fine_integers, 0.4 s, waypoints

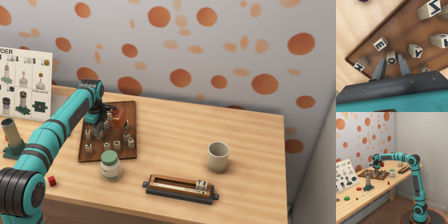R 597 -397 52, 0 0 -100, 69 -72 0, 33. Camera -550 -185 1118, 69 -33 -65, -44 -90 -1
59697,-39740,5197,29121,11741,-69,3334

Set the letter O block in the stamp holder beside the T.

59602,-39729,4042,29111,11762,-70,3334
